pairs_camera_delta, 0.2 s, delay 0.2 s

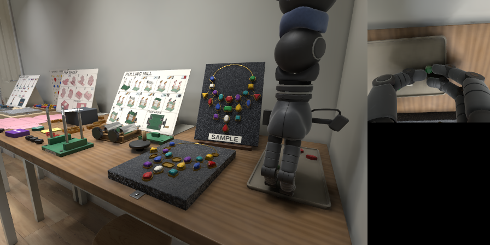R 208 129 403, 1 97 23, -63 18 -76, 4, tips 0 -16 159, 15 15 161, -15 6 157. Base. Camera 228, -1 -97 -23

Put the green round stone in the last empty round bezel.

position x=-7 y=-18 z=+4 rotation rx=-0.5 ry=+3.4 rz=+0.9 grip=-4 thumb thumb_x=+0 thumb_y=+6 thumb_z=-3 index index_x=+0 index_y=-8 index_z=-4 middle middle_x=+0 middle_y=+0 middle_z=+0
